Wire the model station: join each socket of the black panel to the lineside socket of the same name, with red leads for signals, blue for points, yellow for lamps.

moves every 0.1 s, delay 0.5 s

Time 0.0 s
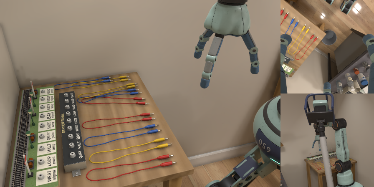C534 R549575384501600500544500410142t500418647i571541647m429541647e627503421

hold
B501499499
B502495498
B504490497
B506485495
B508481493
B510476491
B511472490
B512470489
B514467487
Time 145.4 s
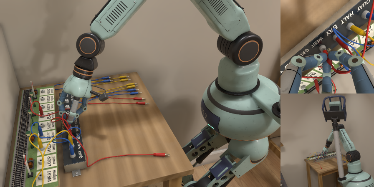C534 R445638414468590471433457440005t500491645i511505646m490505646e530527451

R499497498504502494500t500499500i501500500m499500500
R498494497508504489500t500497500i502501500m498502500
R497493497511506487500t500497500i503502500m497502500
R497493498511507487500
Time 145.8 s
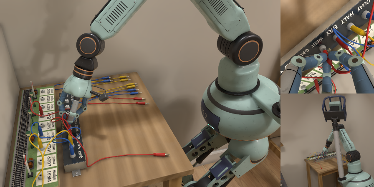C534 R445638414468590471433457440005t500491645i511505646m490505646e530527451

R498493498511506487500t500499500i502501500m499501500
R498494498510506487500t500498500i501501500
R499496499506504492500t500498501i500501500m500501500
Rt500497501i500502500
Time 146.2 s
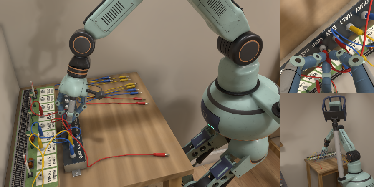C534 R445637413478595479426470440010t500489645i513505647m487505646e528529450

hold
hold
Rt500505500i495498500m504498500
R500501499t500505500
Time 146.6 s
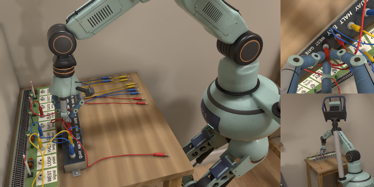C534 R445634413495600496417494444014t500487645i514506647m486507646e523536445

Rt500505500m505498500
Rt500504498i494497497m506497497
Rt500515492i481489487m520489487
Rt500506497i492495495m508496495
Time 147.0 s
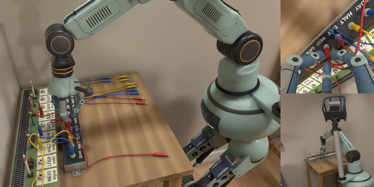C534 R445634413495600497417494444016t500484646i514508647m486507647e522537444

Rt500503499i495497498m505497498
hold
hold
R500503500
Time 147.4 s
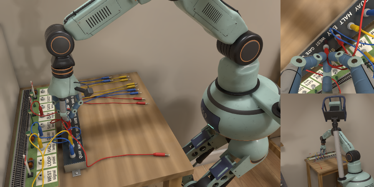C534 R445634413495600497417494444003t500491646i508505646m492505646e522537444

R500507500
R500509500
R500511500
R500513500
R500513500
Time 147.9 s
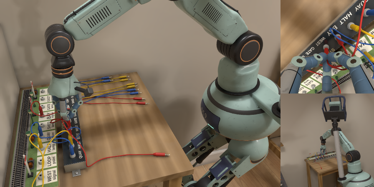C534 R445634413495600497417494444001t500491646i507504646m492504646e522537444

R500514500501500499500t500504498i494497497m506497497
R500516500t500505498i493496496m508496496
R500516500t500506498i492496496
Rt500507497i491495495m510495495
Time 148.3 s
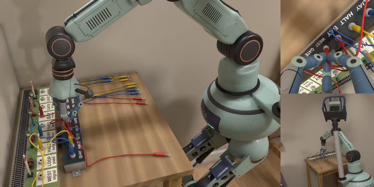C534 R445636413495600497417494444001t500491645i507504645m492504645e521538444

Ri490494495m511494495
Rt500508496i489493494m512493493
R500514500
R500508500t500505498i493496497m508496496
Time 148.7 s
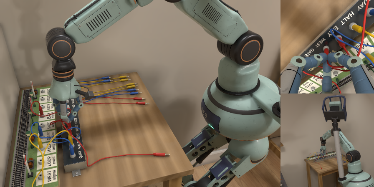C534 R445637413495600497417494444001t500492645i507504644m492504645e521539444

R500501500t500498501i500500501m501500500
R500495500t500493502i506503502m495503502
R500490500t500492502i506504502m494503502
R500492500i506504501m494503501
R500497500t500498500i503502500m497502500
Ri501500500
hold
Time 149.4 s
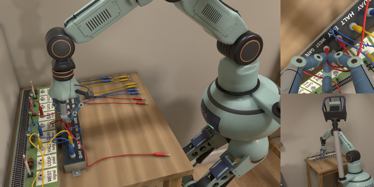C534 R445636413495600497417495444001t500492645i507504645m492504645e521538444

Rt500489500i502501500m499501500
Rt500482500
hold
hold
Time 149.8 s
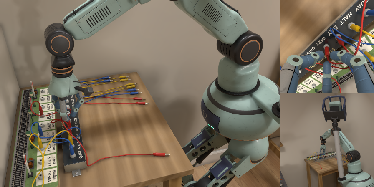C534 R445633413496600497417495444015t500484647i513508646m486508646e522537444

hold
Rt500499500
hold
hold
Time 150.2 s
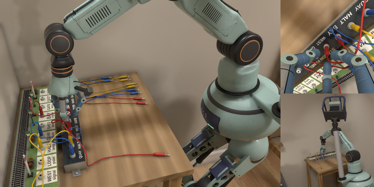C534 R445633413496600497417495444025t500472647i515508646m486509646e522537444

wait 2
R500487498
R503474496
R518476493500503500500
R535486489500506499500
R544495487500508498500
R545502487501510498500
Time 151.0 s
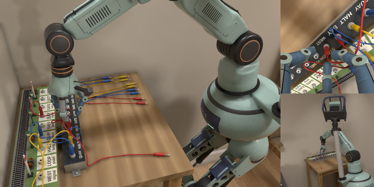C534 R445633413496600497417495444029t500466647i515508646m485509646e522537444

R544506487501512498500
R544509486501512498500
R543511487500511498500
R543512486500511497500
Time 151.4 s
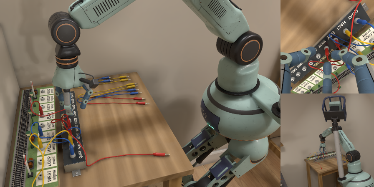C534 R453624410496600497415495448029t500466647i515509646m485509646e529530444

R544513486500512497500
R543514486500512498500
R543514486500511498500
R542513487500511497500
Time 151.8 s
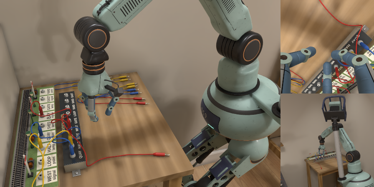C534 R473627404498600500407498463029t500466647i515509646m485509646e539522444

R541513487500511497500
R537512488500510498500
R530510490500508498500
R523507493499506499500
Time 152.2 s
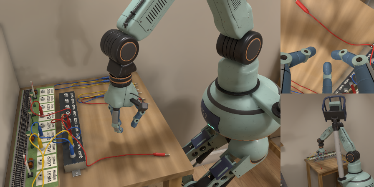C534 R492632399500600500402500481029t500466647i515509646m485509646e546518443

R513504496499504499500
hold
hold
hold
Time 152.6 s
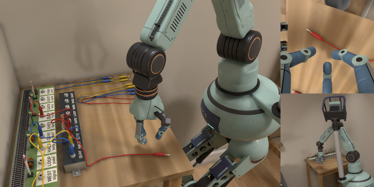C534 R510638393503600501400503497029t500466647i515509646m485509646e550517441

R500509500
R501518501500501500500
R501520501
R501518501500501500500
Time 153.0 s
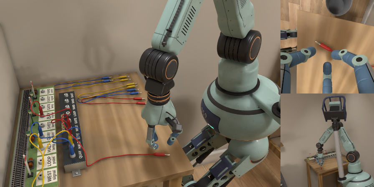C534 R517640392504600500400504503029t500466647i515509646m485509646e552516440

R501514501
R500511501
R500508500
R500506500
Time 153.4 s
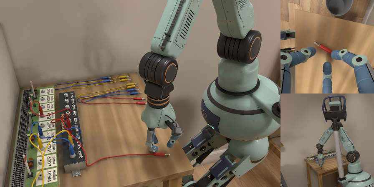C534 R517644392504600500400504504029t500466647i515509646m485509646e550518438

R500504500
R500503500
hold
hold
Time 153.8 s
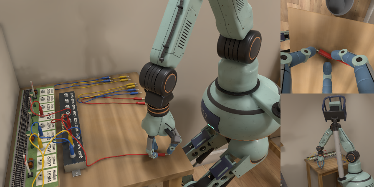C534 R517650392505600500400505505029t500466647i515509646m485509646e547520435

hold
Ri499499500m501499500
Rm501498500
hold
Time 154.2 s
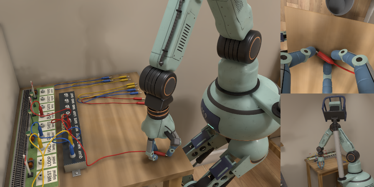C534 R517652392505600500400505505030t500466647i515509646m485509646e546521434

Rt500501500i499500500
Ri499500500m501499500
Ri499500500
Ri499499500m502500500
Ri499499500
Ri499499500
hold
Ri499500500m501500500
hold
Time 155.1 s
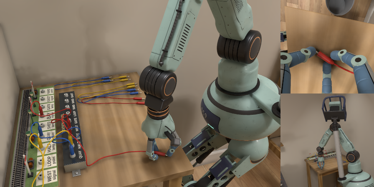C534 R517652392505600500400505505027t500466646i514508646m487507646e546521434

R499500500500500499500
R498500500500500492500
R498500501500500485500
R497499500499500481500i499500500
R498499500498500480500
R498500500498500480500m501500500
R498501500499500481500
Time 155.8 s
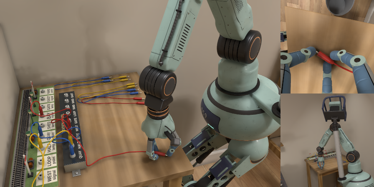C534 R517652392505600500400505505026t500467646i513507646m488507646e546521434

R498501501499500481500
R497501501499500481500t500499500
R497501501499500480500
R498501500499500482500
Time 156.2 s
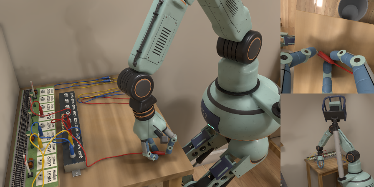C534 R517652392527596499404527505025t500467646i513508647m488507646e538527433

R499501500499500489500
hold
hold
hold
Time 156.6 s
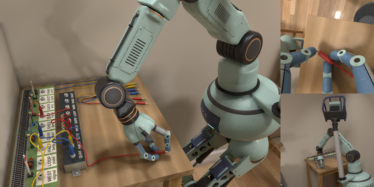C534 R516651392557582497418557504025t500467646i513508647m488507647e528538431

Rt500505500i500499500m500499500
Ri500499500
Rt500505500i499500500
Rt500505500i499500500m501500500
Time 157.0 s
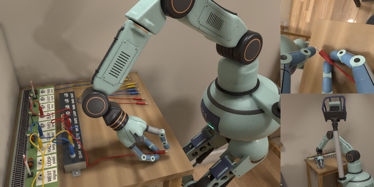C534 R516651392571571497429571503026t500466646i513508647m488507647e522546430

Rt500505500
Rt500505500
Rt500505500
Rt500505500
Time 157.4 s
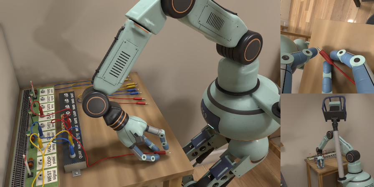C534 R516651392570571497429570503023t500470646i513507647m488507647e522546430

Rt500505500
Rt500505500
Rt500505500
Rt500505500
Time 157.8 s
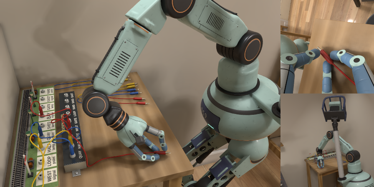C534 R516651392570571497429570503019t500476646i513507647m488507647e522545430

Rt500505500
Rt500505500
Rt500503500m502499499
Rt500503498i494496497m507496497
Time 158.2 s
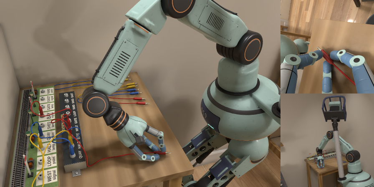C534 R516651392570571497429570503015t500482646i513507647m488507647e522545430

Rt500506496i488494494m512493494
Rt500508495i485492492m514492492
Rm513494492
R501500500500500503500
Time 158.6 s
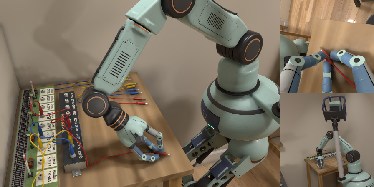C534 R516651392570571497429570503011t500488647i513507647m488507647e522545430

R502499500501500508500t500506497
R503497500501500511500m513496493
R503496499501500513500
R504496500501500514500
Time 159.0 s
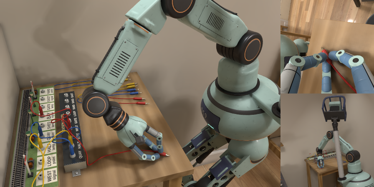C534 R516651392570571497429570503006t500490645i512506646m490504646e522545430

R504495500501500516500
R505492499501500516500
R506491499501500516500
R506489500501500517500
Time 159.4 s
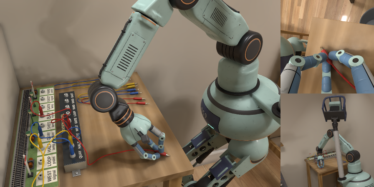C534 R517651392561579497421561504006t500490645i511505646m490504646e526540431

R505487500501500518500
R504486499501500518500
R503487499501500517500
R502492499501500510500
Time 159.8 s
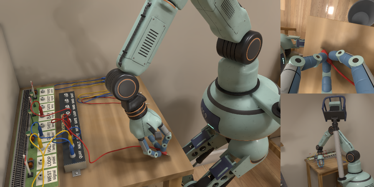C534 R518648392541591498409541504006t500491645i512505646m490504646e535530433

R501497500
R500500500500500501500i486494492m514496493
hold
hold
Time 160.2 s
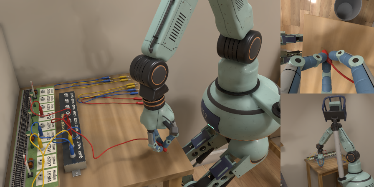C534 R520643392515599499401515505006t500491645i512505646m490504646e547519438

R488493496500498502500
R475486492500496505500
R467481489500495508500
R463479487500495510500
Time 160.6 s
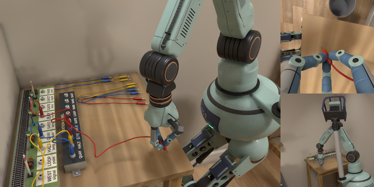C534 R520642392508600499400508505006t500491645i512505646m490504646e551517439

R460477486500495510500
R460477486500494510500
R461478487500494510500t500505497m514497492
R461479487499494511500
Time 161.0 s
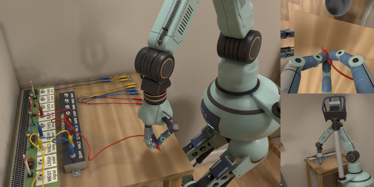C534 R513638389503600500400503501006t500491645i511505646m490504646e551517439

R458481486499494511500
R458484486499495510500t500504498i485494491
R456488486498495510500
R455491486498494511500
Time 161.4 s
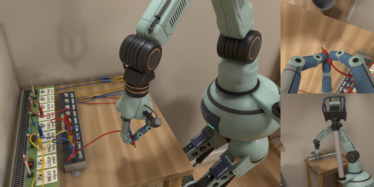C534 R497629384490600499401490493006t500491645i511505646m490504646e550518439

R456495487498494511500
R455499487498494510500
R454501486497494510500
R455504486497495509500
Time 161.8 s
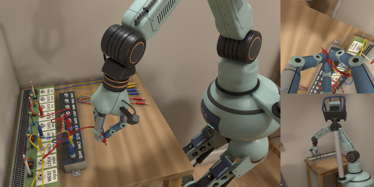C534 R476620377474597496405474484006t500490644i511505646m490504646e547520436

R459510488498497506500
R463517489
R476524493
R491527497
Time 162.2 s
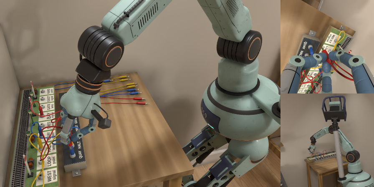C534 R459618371463592491410462478006t500490645i511505646m490504645e540527432

R499522499m515497492
R500518500
R500510500
R500503500
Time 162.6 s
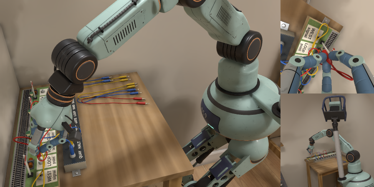C534 R439623365456589486415454475006t500490645i511505646m490504645e530538427

hold
hold
R501504500500500499500
R502507500
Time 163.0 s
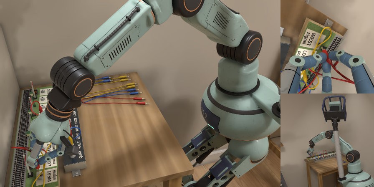C534 R438632364455588486415453475006t500490645i511505646m490504645e527544425

R502506500
R501504500
R500503500i484494491
R499503500
R498502501
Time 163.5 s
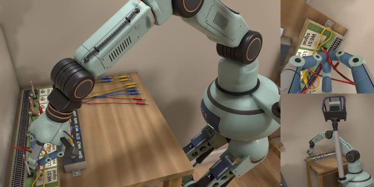C534 R438633364456589486415454475006t500490645i511505646m490504645e527544425

R498501501t500503499
R499502500
R501502500
R501501500t500504498
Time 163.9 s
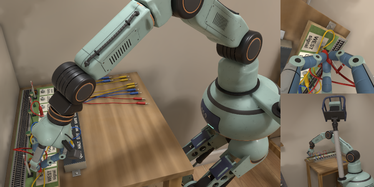C534 R438635364456589486415454475006t500490645i511505646m490504645e527545424

hold
hold
R500503500
R500505500
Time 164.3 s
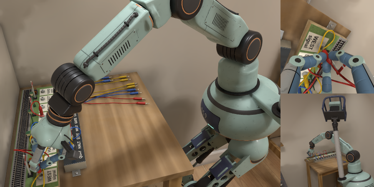C534 R438636365456589486415454475006t500490645i511505646m490504645e526545424

R500506500
R500507500t500507497i487493493m513494493
hold
hold
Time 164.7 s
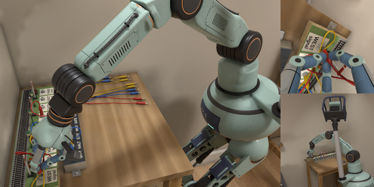C534 R438636365456589486415454475006t500490645i511505646m490504645e526545424

hold
R500501500
R499500500501500498500t500503498i490495495m509496495
R498496500503500492500t500497501i497500499m502501499
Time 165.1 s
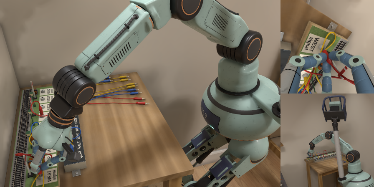C534 R438638365456589486415454475006t500491644i511505646m490504645e526546424

R497491499505500487500t500493502i502503500m496504501
R497488498505500484500t500493502i503503500m496505501
R498490499504500484500i503503500m496505501
R500495499503500490500m498502500
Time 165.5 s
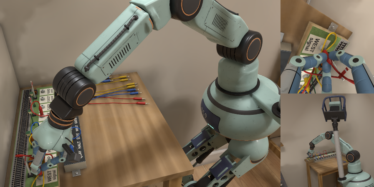C534 R438638365456589486415454475005t500491645i511505646m490504646e526546424

Ri501501500m499500500
R501499500
hold
Rt500491499
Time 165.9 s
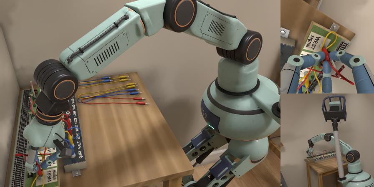C534 R437635364472595492409470473013t500485646i513507646m488507646e521554421

Rt500483499
Rt500485500
hold
hold
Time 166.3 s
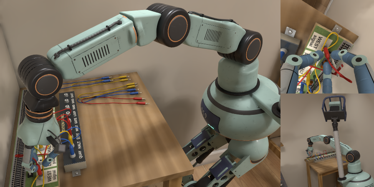C534 R438634364480598494406479472018t500483647i515509646m485508646e519562420

hold
hold
hold
hold
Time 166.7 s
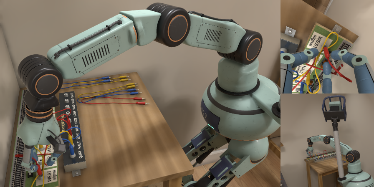C534 R438634364480598494406479472027t500469646i515509646m485508647e519561420

hold
R495498494498500505500
R489495487497500510500
R488494484497500512500
R487495484496500512500m501505501
R485495484496499512500m501512502
R485499484497498511500m497514504
R488509488498499507500m493516506
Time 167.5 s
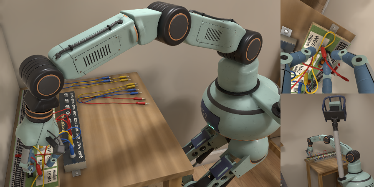C534 R436633362475597492408474472029t500467647i515509646m485508646e519561420

R491518492m492516507
R490525493
R490529494m492515507
R489529495m492515507
